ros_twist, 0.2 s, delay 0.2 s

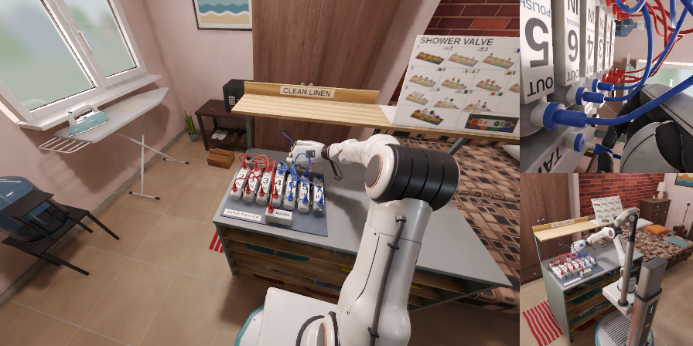R 771 165 971, 75 32 -59, -37 93 4, 0, tips 24 52 154, 27 78 156, 9 64 89, -14 61 79, -32 59 72. Base. Head 14 43. Camera 23 176 1541, 71 17 -69, 23 -97 0

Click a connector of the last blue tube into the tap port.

twist: {linear: {x: -0.001, y: -0.002, z: -0.016}, angular: {x: 0.00, y: 0.00, z: 0.00}}
gripper: {position: 0.000}
thumb: {thumb_x: -0.001, thumb_y: -0.005, thumb_z: 0.003}
index: {index_x: 0.000, index_y: 0.000, index_z: 0.000}
middle: {middle_x: 0.000, middle_y: 0.000, middle_z: 0.000}
ring: {ring_x: 0.000, ring_y: 0.000, ring_z: 0.000}
little: {little_x: 0.000, little_y: 0.000, little_z: 0.000}
cmd_vel: {linear: {x: 0.000, y: 0.000}, angular: {z: 0.00}}
head: {pan: 0.00, tilt: 0.00}
